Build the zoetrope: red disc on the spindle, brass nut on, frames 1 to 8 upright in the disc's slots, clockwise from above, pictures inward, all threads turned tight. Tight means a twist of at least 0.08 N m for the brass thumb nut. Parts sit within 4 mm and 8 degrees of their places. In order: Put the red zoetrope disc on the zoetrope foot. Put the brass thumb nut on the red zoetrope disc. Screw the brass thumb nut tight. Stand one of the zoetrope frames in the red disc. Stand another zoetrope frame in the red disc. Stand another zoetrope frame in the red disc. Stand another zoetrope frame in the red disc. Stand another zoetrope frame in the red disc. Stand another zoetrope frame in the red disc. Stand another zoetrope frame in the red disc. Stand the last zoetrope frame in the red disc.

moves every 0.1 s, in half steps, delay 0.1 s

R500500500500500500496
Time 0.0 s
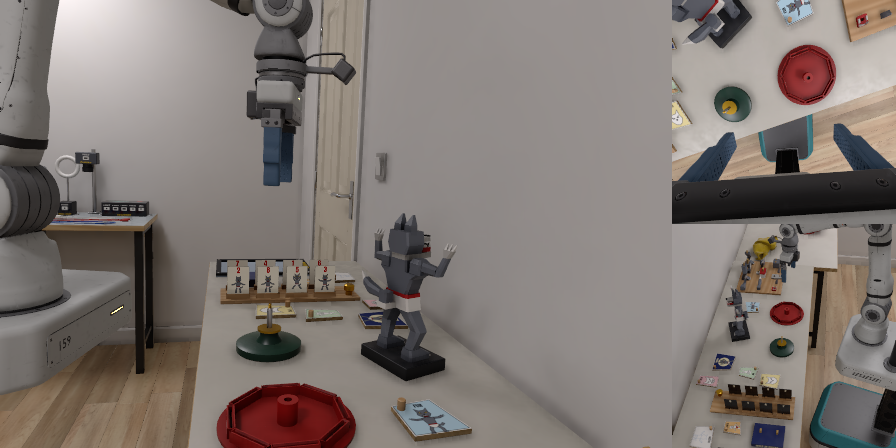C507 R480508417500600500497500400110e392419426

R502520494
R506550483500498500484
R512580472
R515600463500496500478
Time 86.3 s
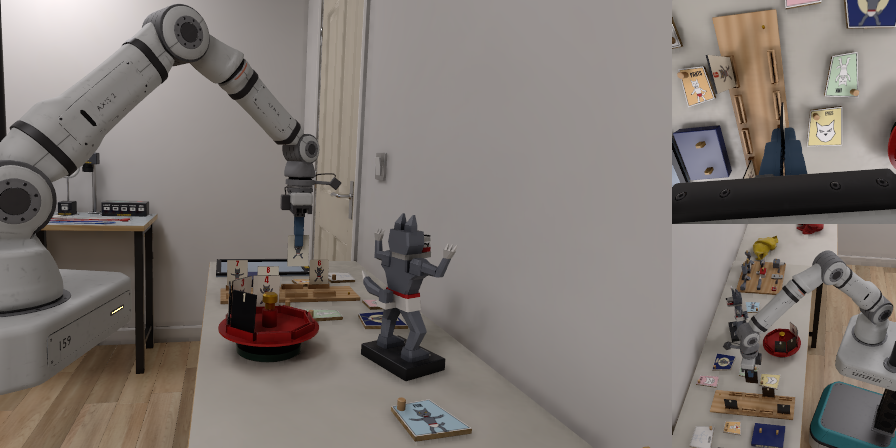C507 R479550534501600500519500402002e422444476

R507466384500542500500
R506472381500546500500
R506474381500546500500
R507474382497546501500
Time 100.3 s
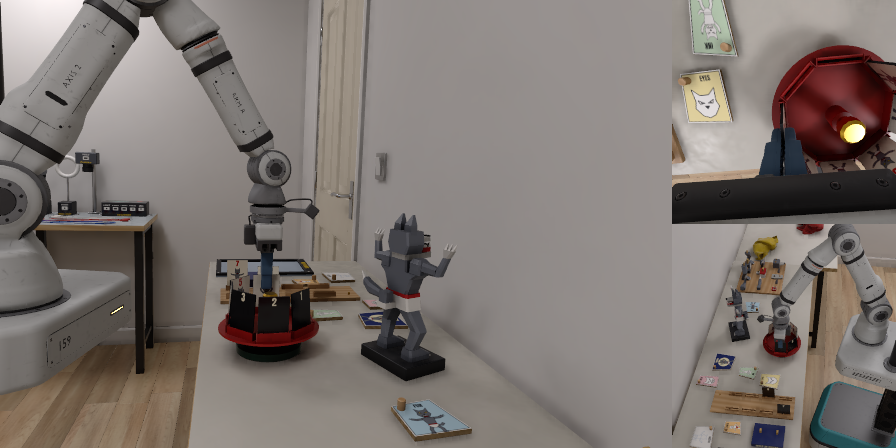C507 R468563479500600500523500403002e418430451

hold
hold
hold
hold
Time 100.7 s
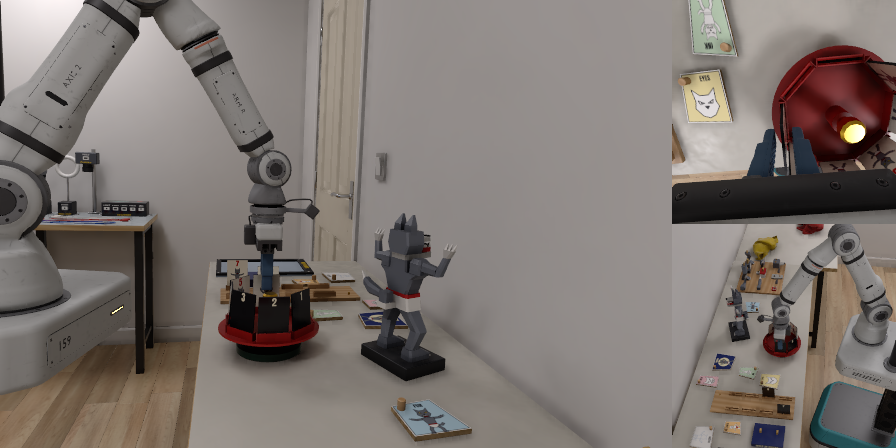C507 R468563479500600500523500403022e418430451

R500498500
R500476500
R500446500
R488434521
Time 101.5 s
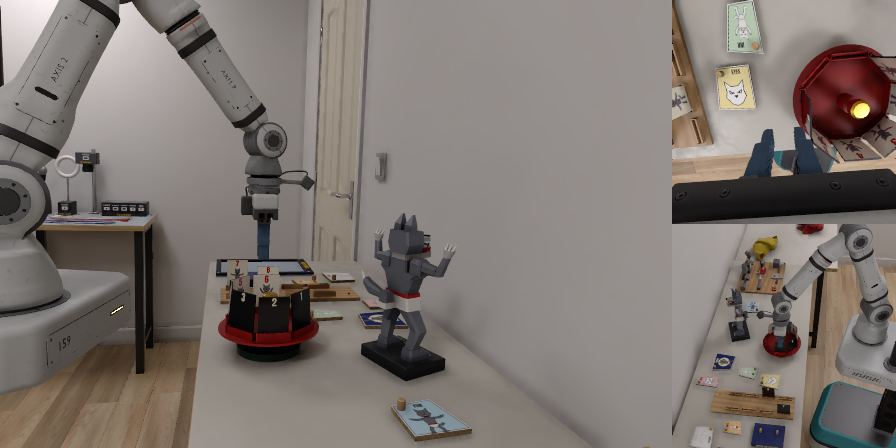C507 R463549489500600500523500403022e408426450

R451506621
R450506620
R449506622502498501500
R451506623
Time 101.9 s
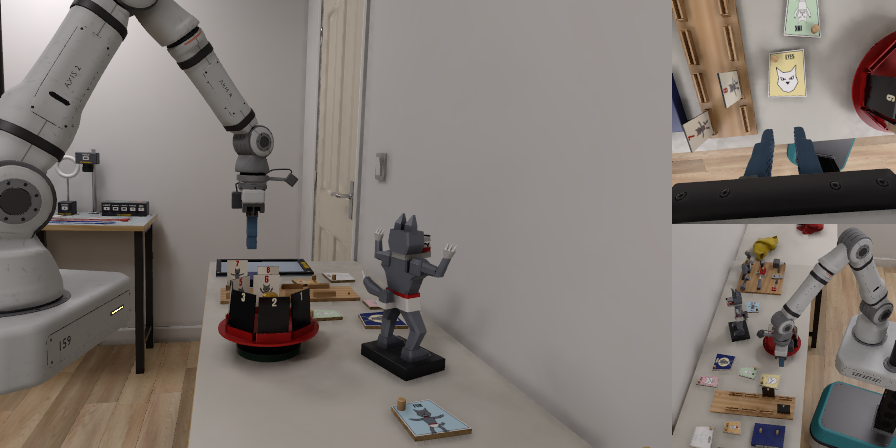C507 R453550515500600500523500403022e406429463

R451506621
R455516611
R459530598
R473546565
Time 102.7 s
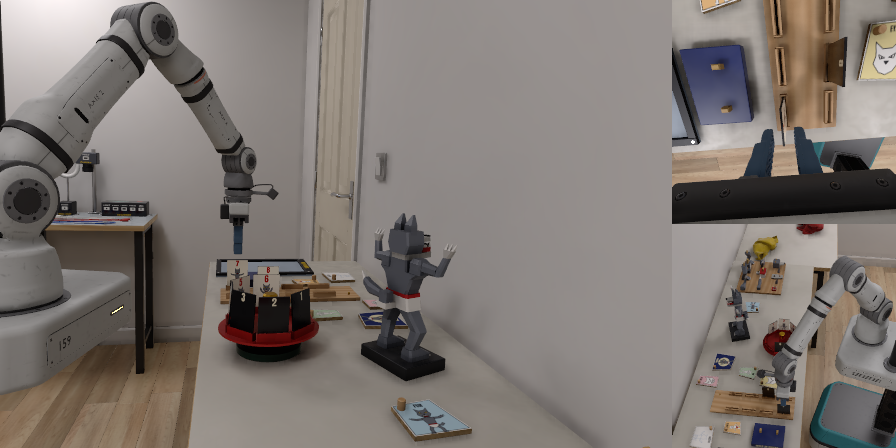C507 R439562549500600500523500403022e406442486

hold
R501526498
R499548497
R499552497
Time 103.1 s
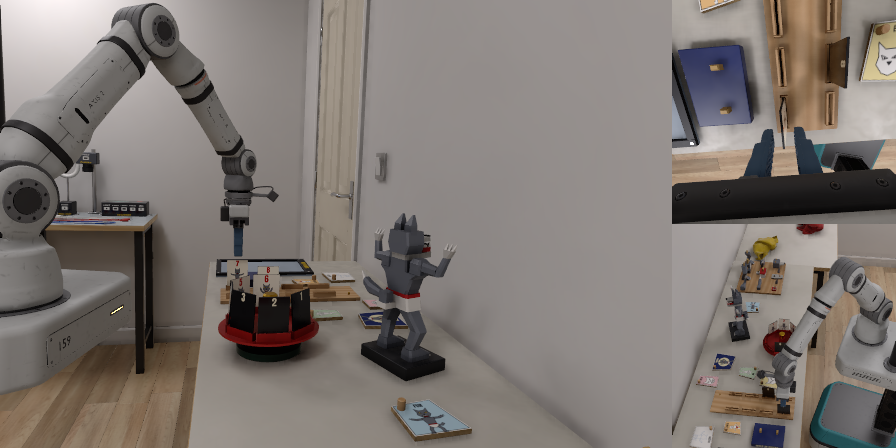C507 R439564549500600501523500403022e407443487

R501538498500500500478
R500520500
hold
R500500500
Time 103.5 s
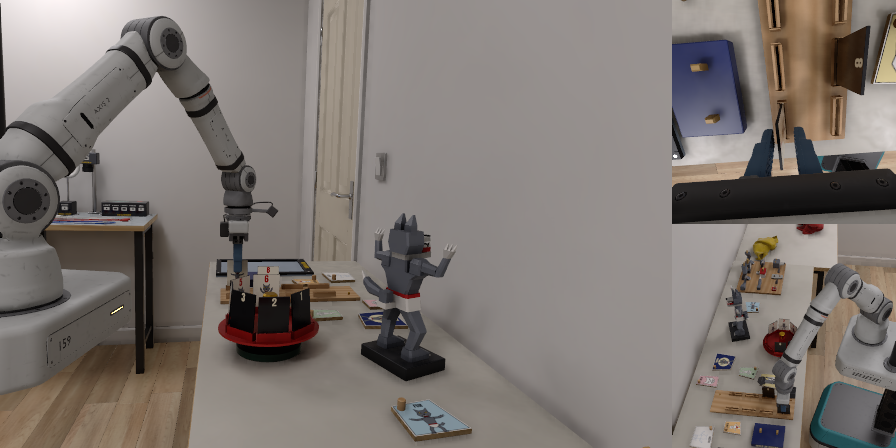C507 R439572549500600500523500403018e409447490

hold
hold
R500496500
R500484500
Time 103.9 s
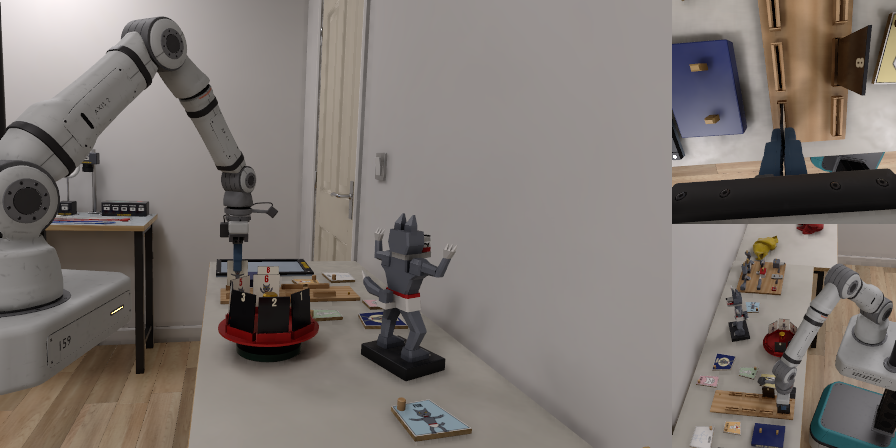C507 R439572549500600500523500403002e409447490

R500466500
R502438494
R507414486
R521406463500504500500
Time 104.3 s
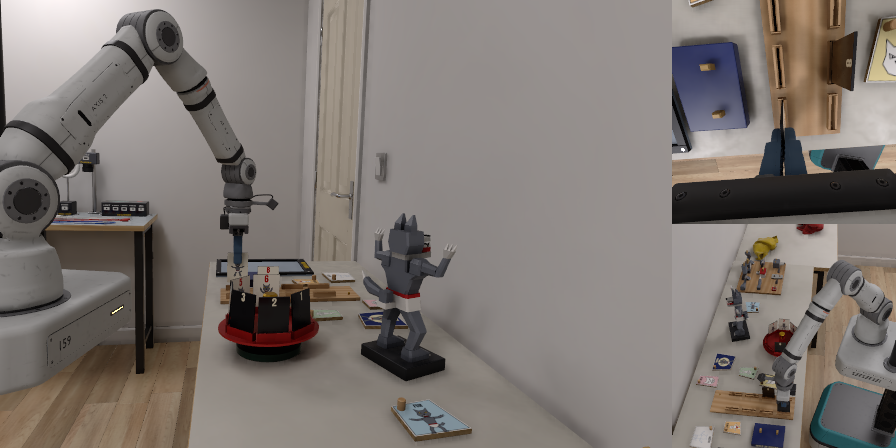C507 R439565548500600500523500403002e407443487

R536414439498512499500
R551434416497520501500
R558456402499528502500
R562470397500534500500
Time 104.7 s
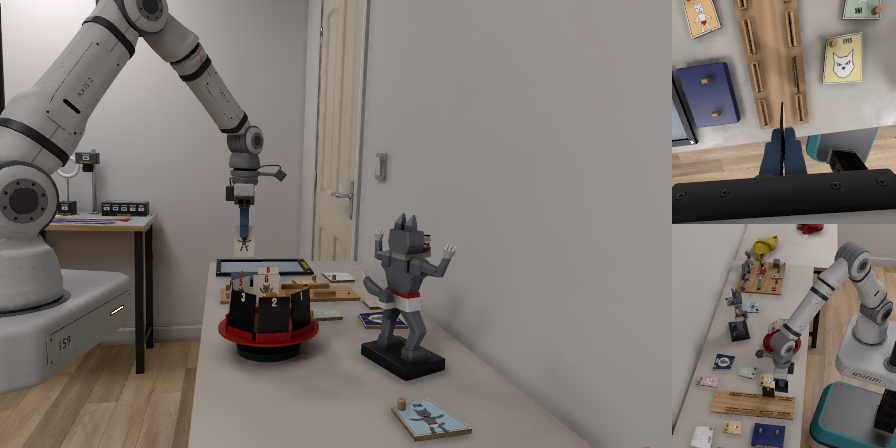C507 R446547536500600500515500401002e405434473

R562476395498536499500
R562478395498538499500
R564480395498538499500
R565480393498538499500
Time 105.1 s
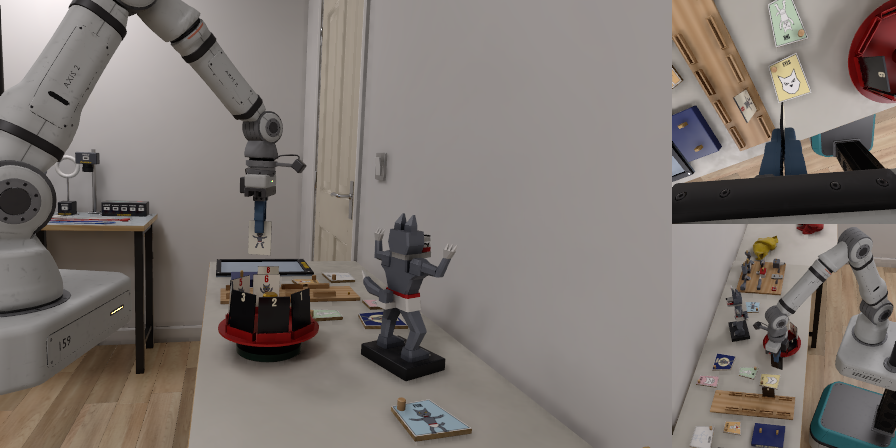C507 R460541514500600501489501401002e407428459

R565480393498538499500
R563480393498536499500
R561484398498534499500
R551512414498528499500
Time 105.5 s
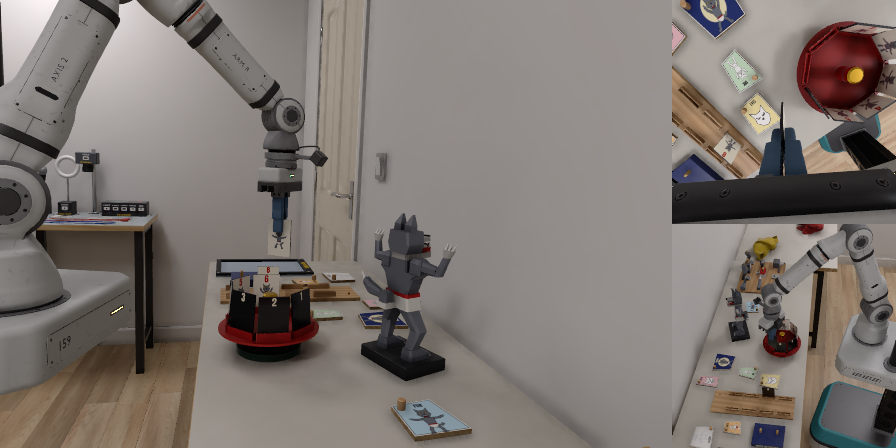C507 R473537490500600500462500408002e408426448

R539544437498520499500
R522574467
R510588491501502498500
R502576501
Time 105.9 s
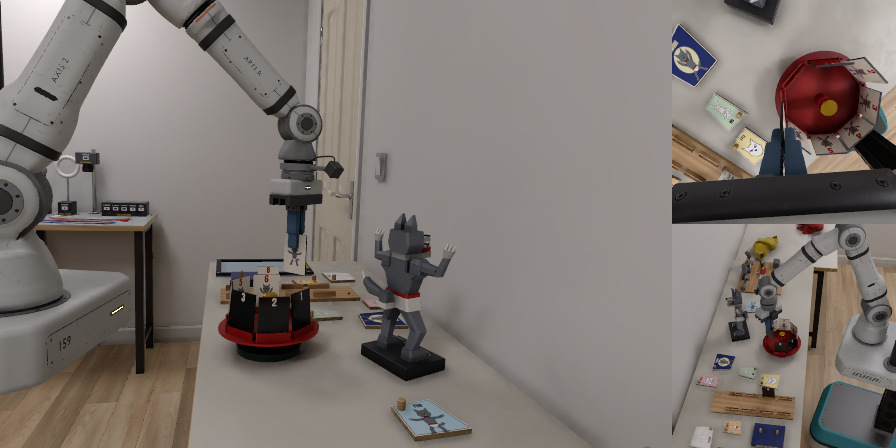C507 R482545476499600500448499415002e415428446

R500552500
R498524499
hold
hold
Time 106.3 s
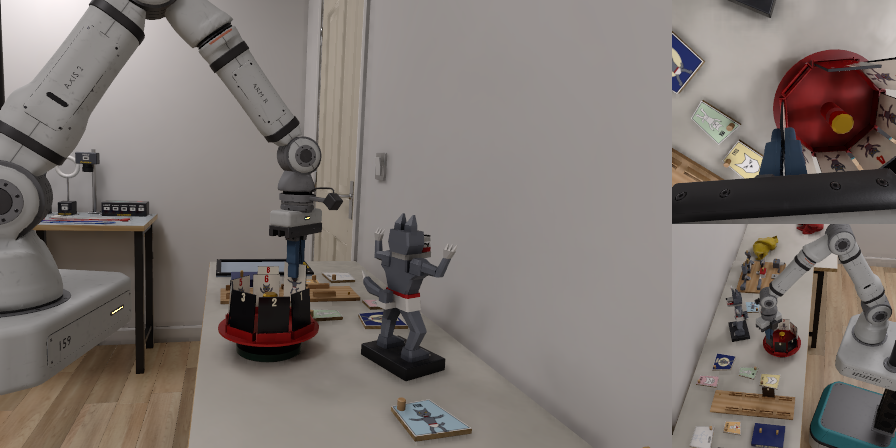C507 R482557476500600500448500415002e422432449

hold
hold
R500502500500502500500
R500508500
R500510500500502500500
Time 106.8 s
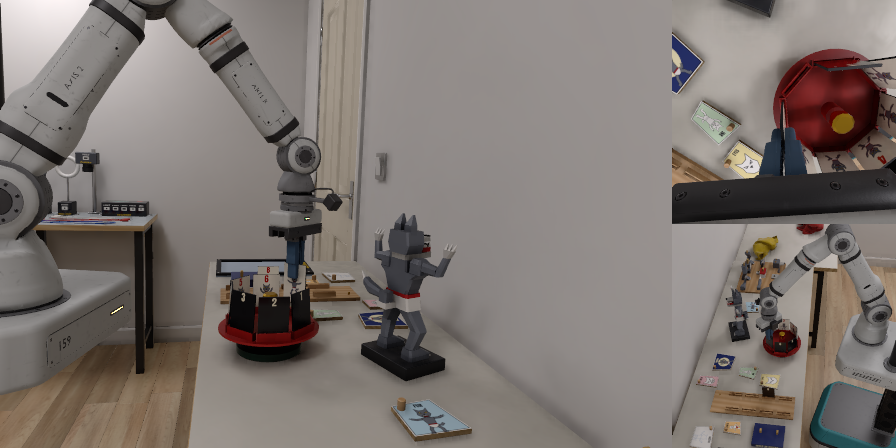C507 R482557476500600500447500415002e422432449

R499510502
R497512501
R498512499
R500512500
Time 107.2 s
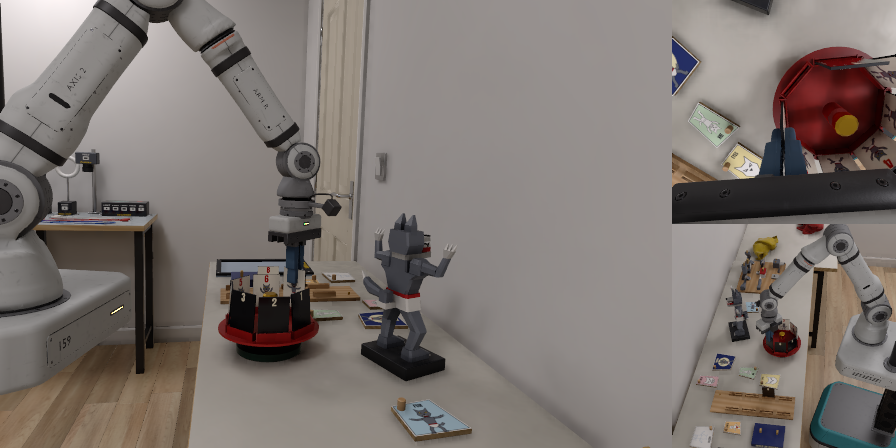C507 R482560476500600500447500415002e423433449

R500510500
R500510500
R500510500
R500510500
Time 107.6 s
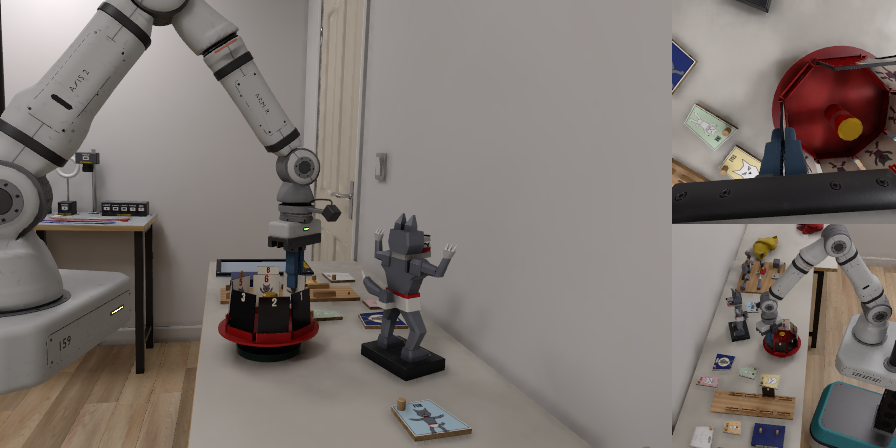C507 R482562476500600500447500415002e425434450

hold
hold
hold
hold
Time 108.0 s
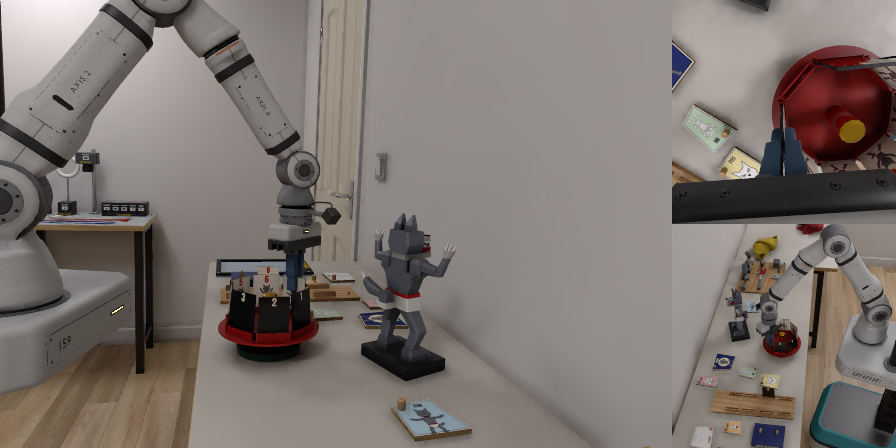C507 R482563476500600500447500415002e425434450

R500500500500500500520
hold
hold
hold
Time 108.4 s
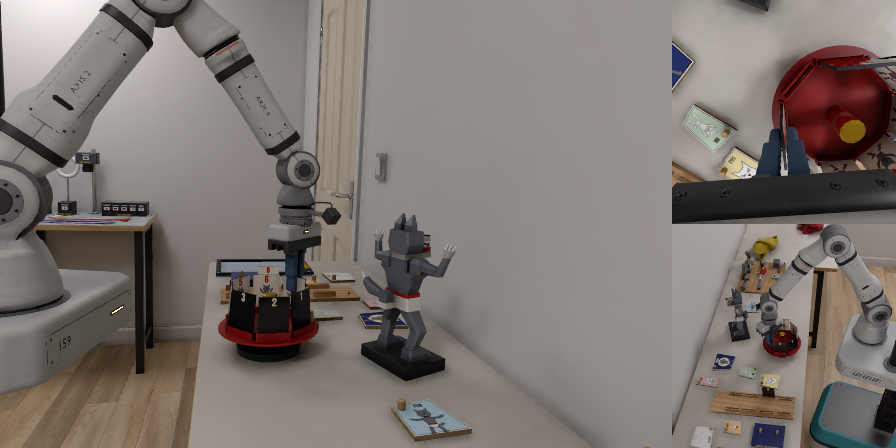C507 R482563476500600500447500415011e425434450

hold
hold
R500490500
R500462500
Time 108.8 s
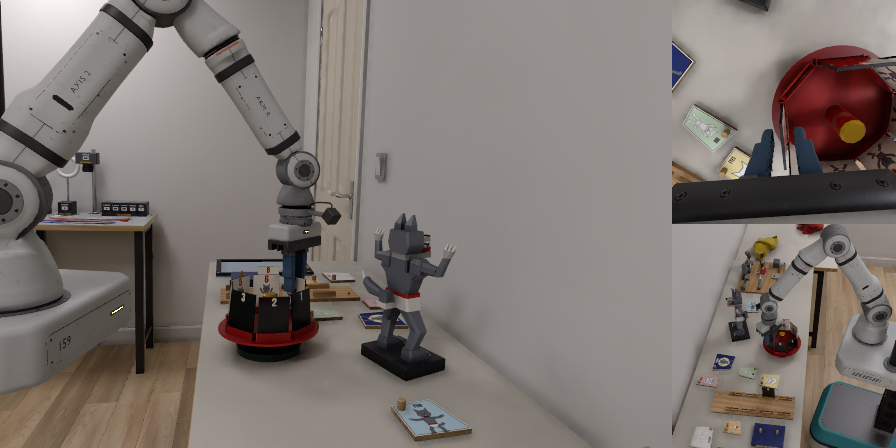C507 R482563476500600500447500415022e425434450

R497438509500496500500
R484434539500482500500
R472450573500468500500
R464476602500458500500
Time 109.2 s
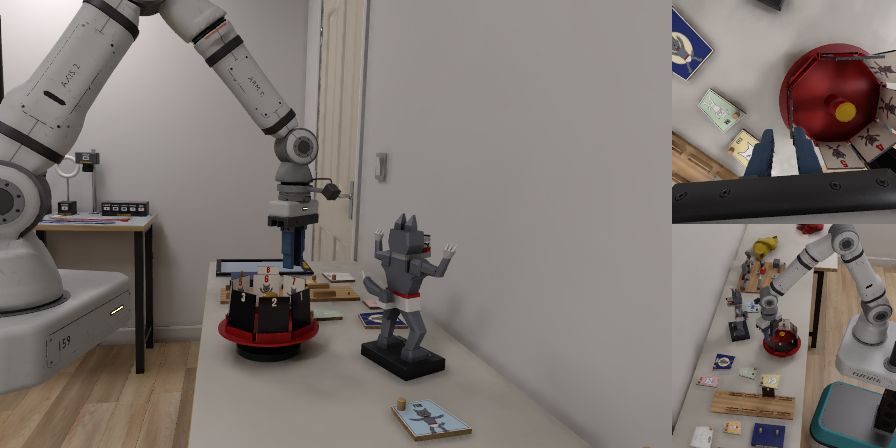C507 R480551482500600500455500411022e419430449

R459496617500454500500
R455506622499450502500
R455506622500448500500
R455508622500450500500
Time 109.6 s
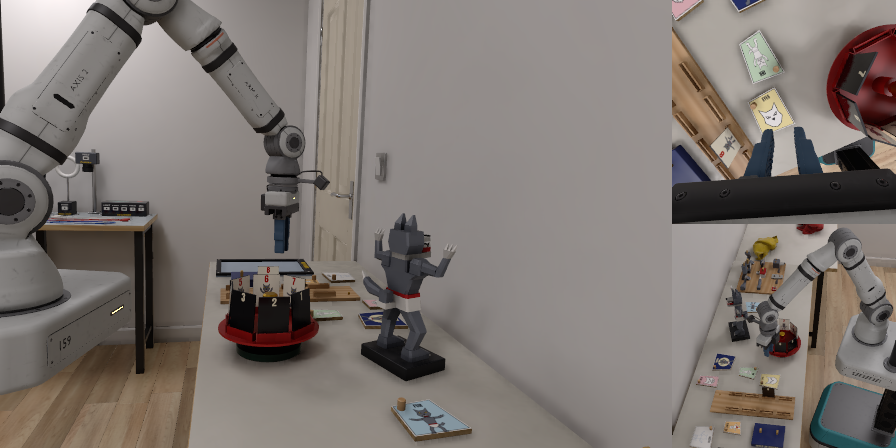C507 R471550507500600499489499401022e415432459

R458510619502454501500
R462522608502462501500
R471538583502472501500
R484552545
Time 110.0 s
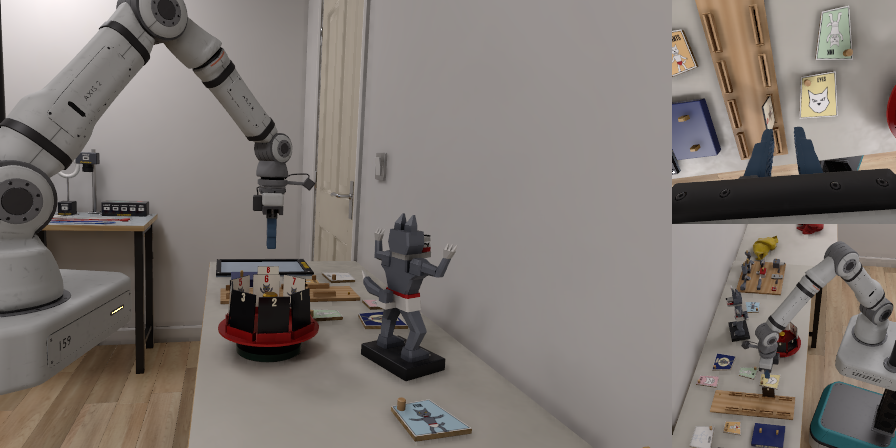C507 R462554531500600500520499402022e414437473

R495552513
R501530498
R501508498500500500500
hold
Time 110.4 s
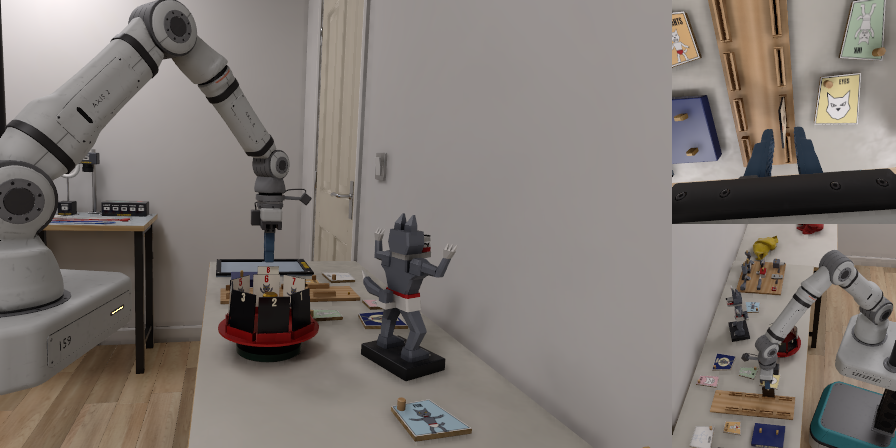C507 R461562535500600500523500403022e417443479

hold
R501524498
R501546498
R500550500
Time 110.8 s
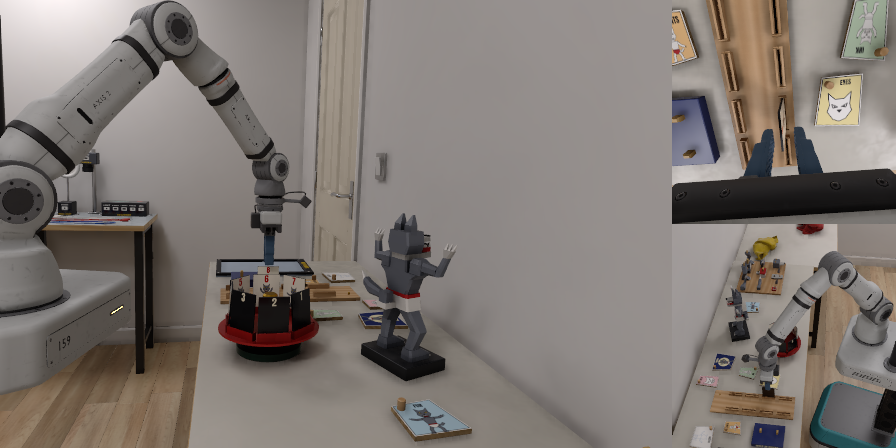C507 R461565535500600500523500403022e417443480

R500540500500500500478
R498520499
hold
R500500500
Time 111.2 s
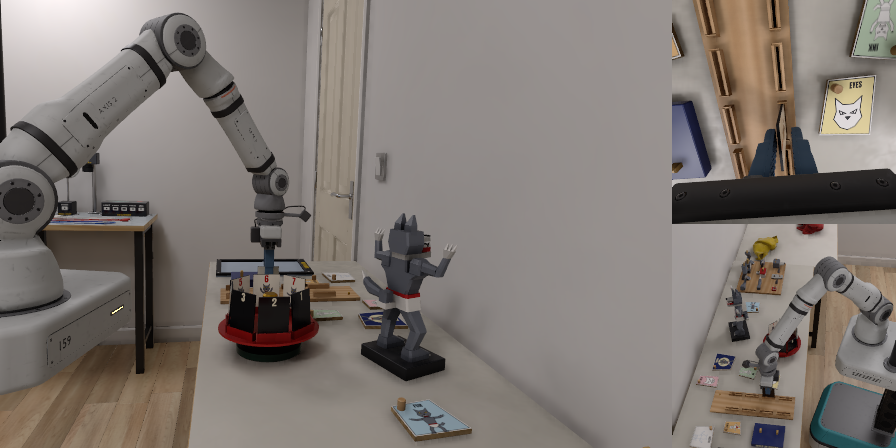C507 R461572535500600500523500403011e420447483

hold
hold
R501498498
R501484498
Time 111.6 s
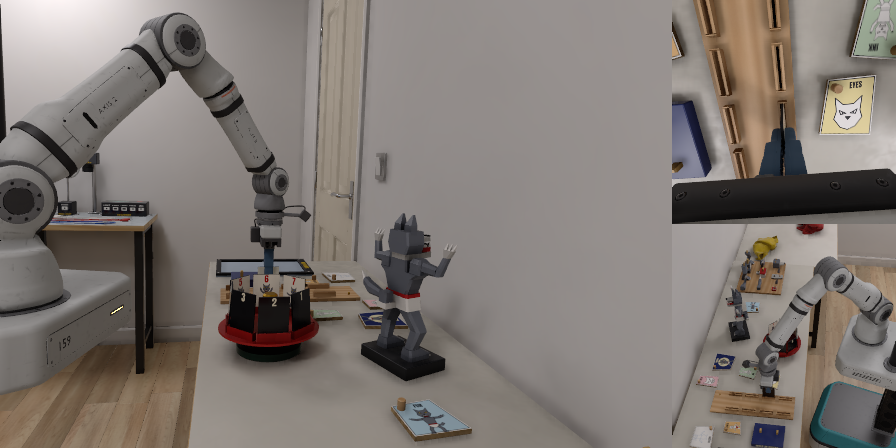C507 R461572535500600500523500403002e420447483

R501462498
R505436485
R514418467500502500500
R528420433500516500500
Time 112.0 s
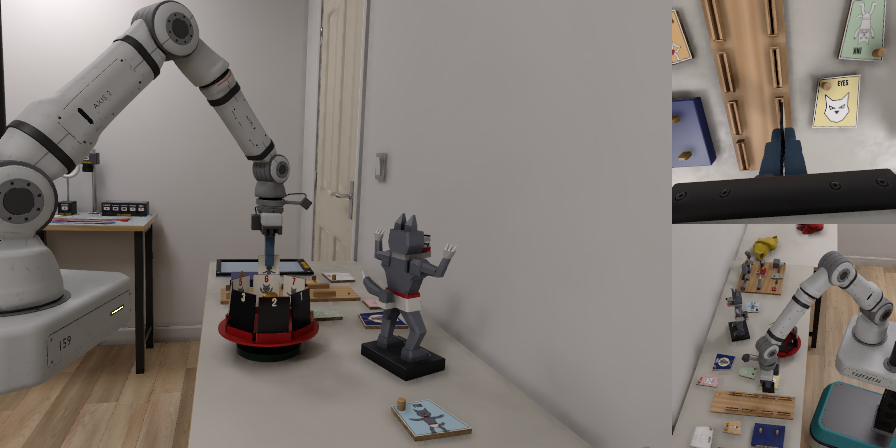C507 R462562532500600500523500403002e418443479

R539432408500534500500
R543440394500556500500
R545442395500572500500
R543448396497580501500
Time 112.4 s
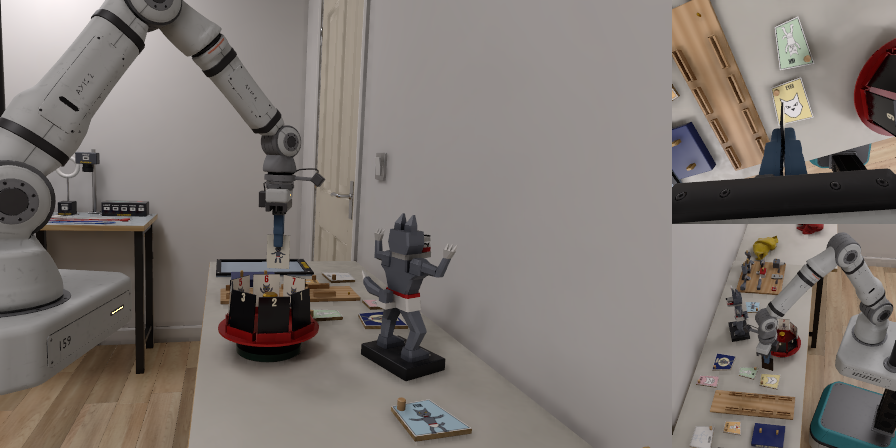C507 R470547513500600501492501400002e415434464

R541456400497580501500
R543464401498582499500
R543470401500582500500
R545476395500580500500
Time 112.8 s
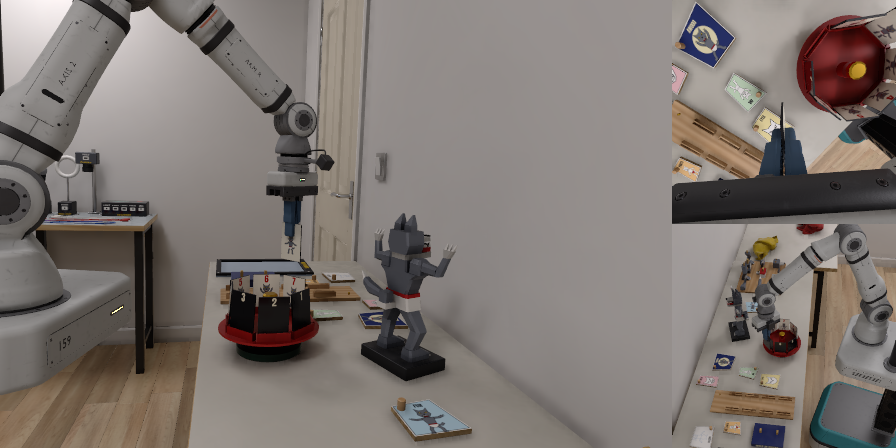C507 R479538491500600500436500423002e413428451

R547484391498578499500
R542508398498570499500
R535536417498556499500
R521570452498532499500
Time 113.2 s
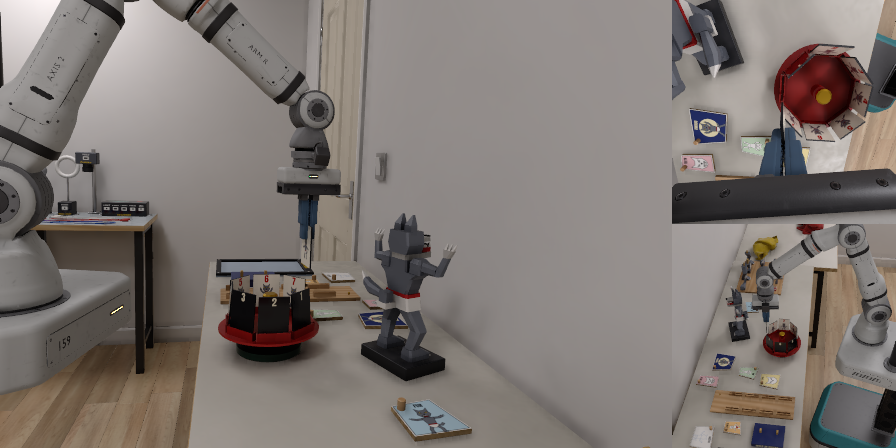C507 R488538469500600500405500468002e414427442

R507592486
R500582500
R499556502
R497528501
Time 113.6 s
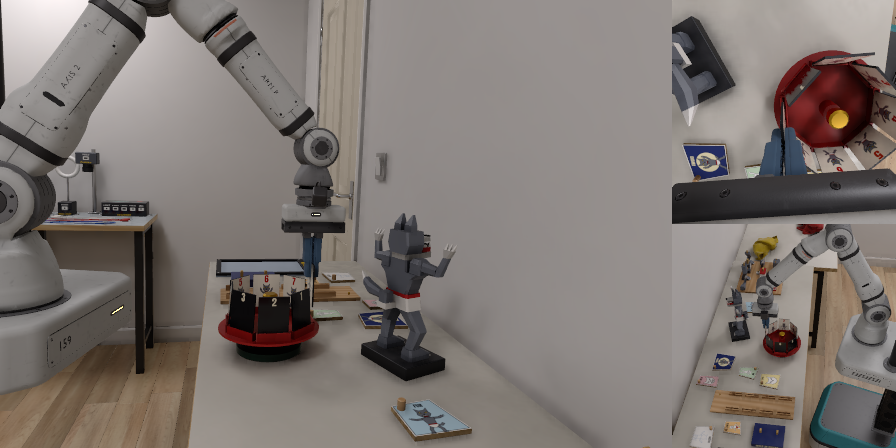C507 R490554465500600499403500476002e424432443

hold
hold
hold
R500500500
R500504500500502500500
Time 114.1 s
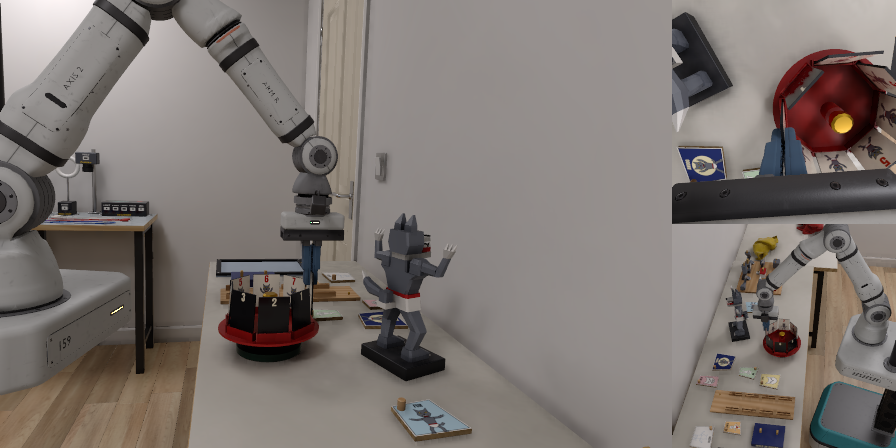C507 R490557465500600500403500476002e426433444

R500508500
R502510501500502500500
R499512502
R499512502
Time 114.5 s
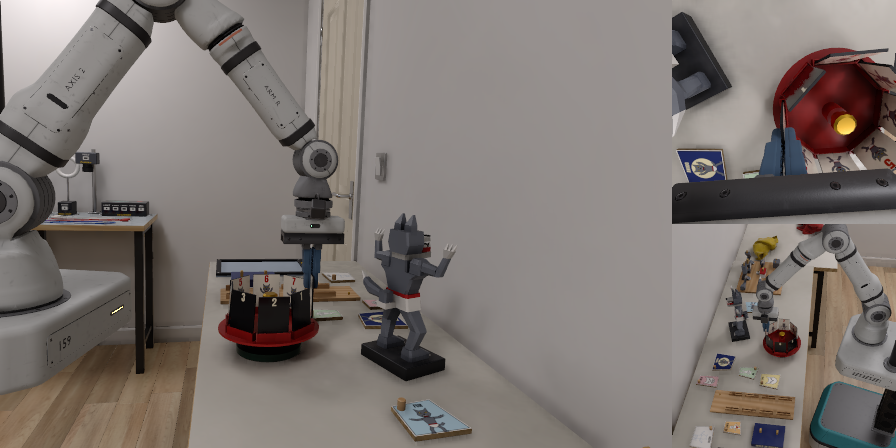C507 R490559465500600500403500478002e427434444

R500510500
R500510500
R500512500
R500512500
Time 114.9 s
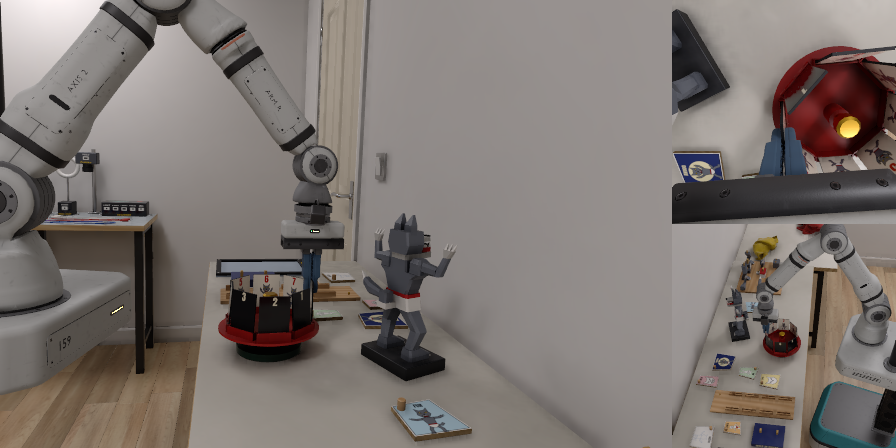C507 R490561465500600500403500478002e428435445

R500510500
R498506499
hold
R500500500
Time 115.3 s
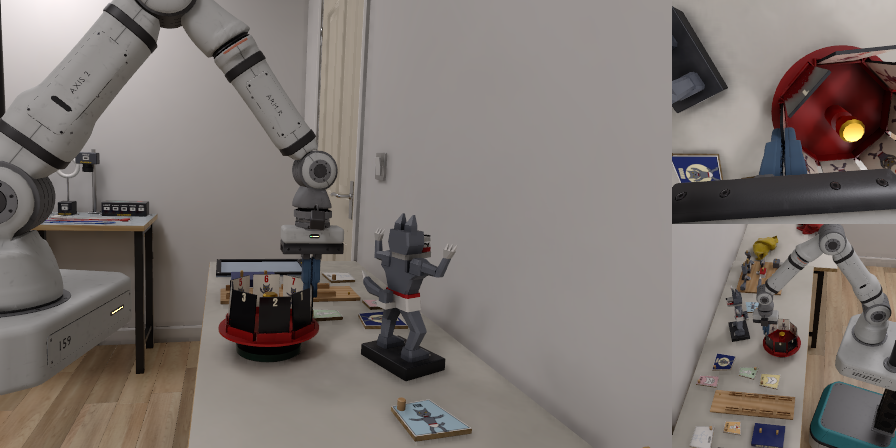C507 R490563465500600500403500478002e430436445

hold
hold
hold
hold
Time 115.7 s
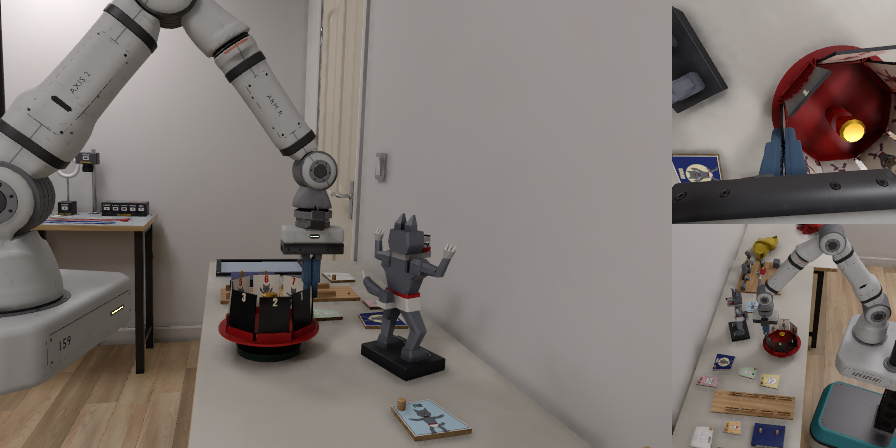C507 R490563465500600500403500478002e430436445

R500500500500500500520
hold
hold
hold
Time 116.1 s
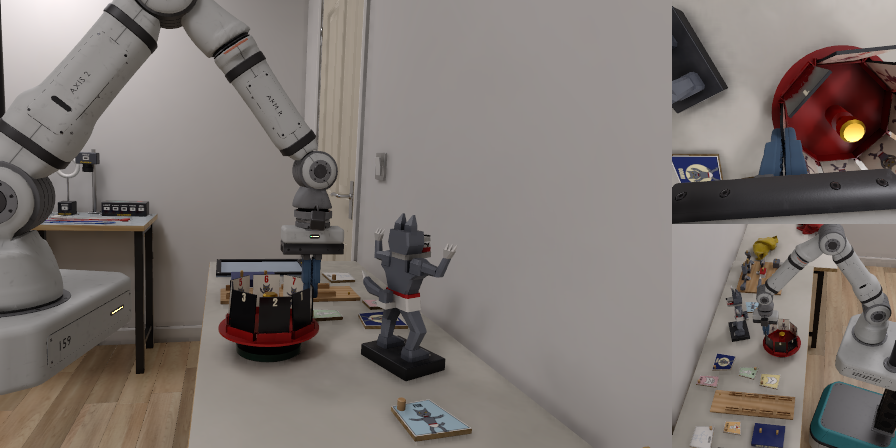C507 R490563465500600500403500478007e430436445

hold
hold
hold
R500486500
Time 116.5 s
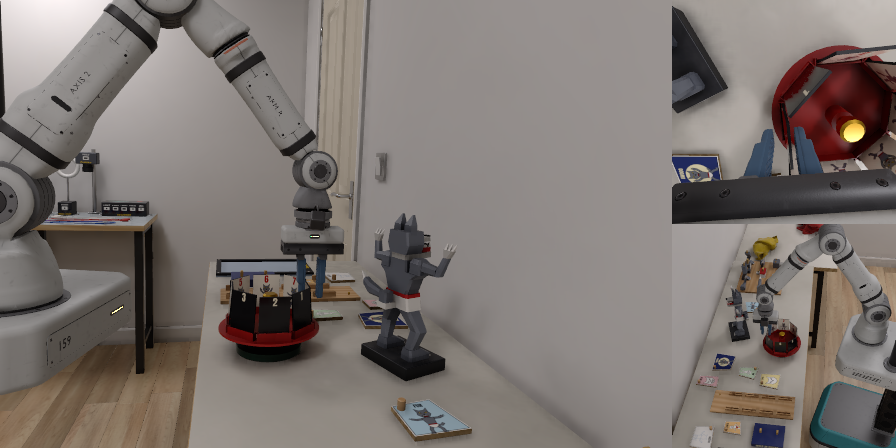C507 R490563465500600500403500478022e430436445

R498464499
R496438499
R495416496
R486412491
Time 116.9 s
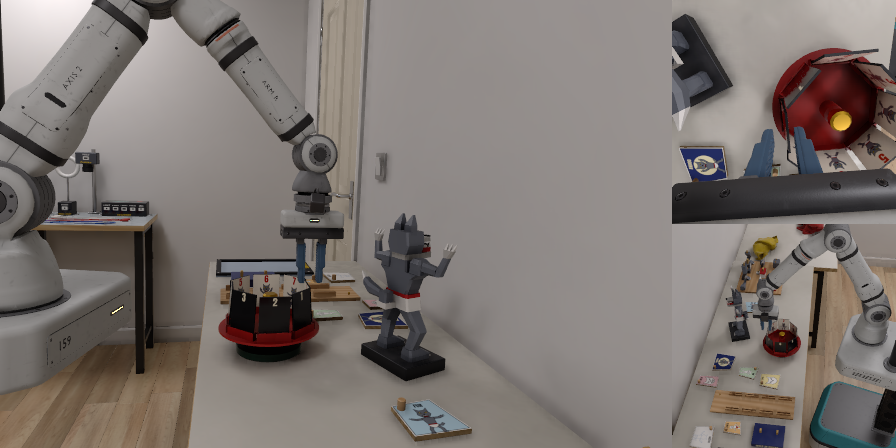C507 R490553465500600500403500477022e425433444

R472420482
R469436481
R476450485
R484470490
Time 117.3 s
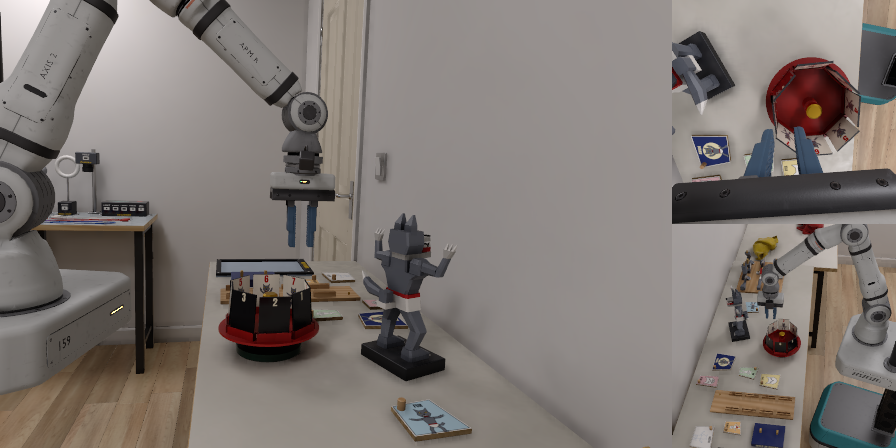C507 R485537462500600500403500478022e413426439

hold
hold
hold
hold
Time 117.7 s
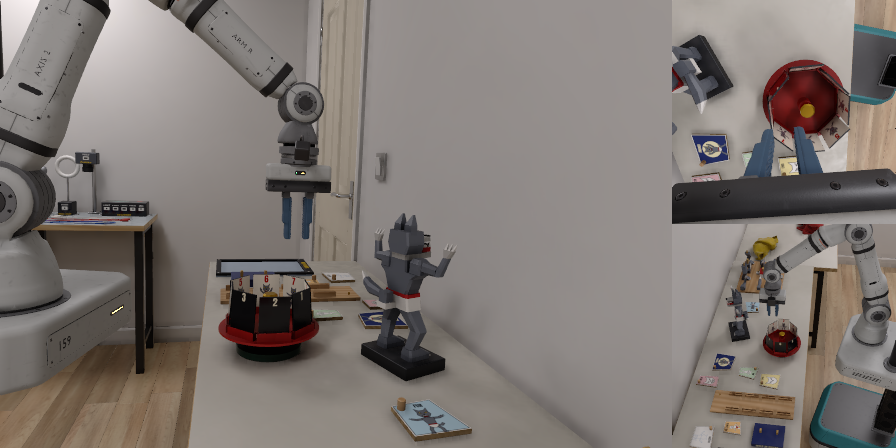C507 R483535461500600500403500478022e409424438

hold
hold
hold
hold
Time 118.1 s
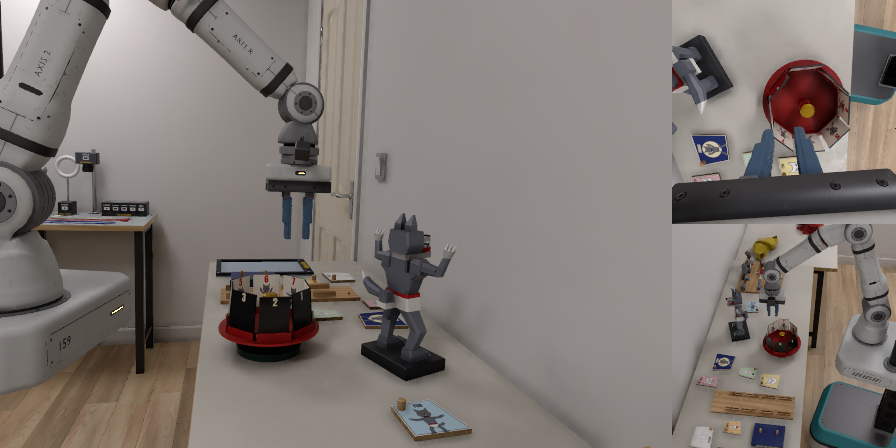C507 R483535461500600500403500478022e409424438

hold
hold
hold
hold
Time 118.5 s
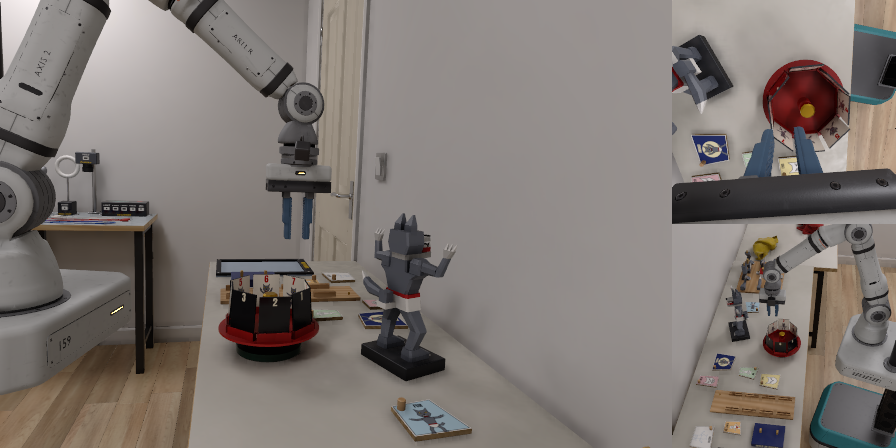C507 R483535461500600500403500478022e409424438

done
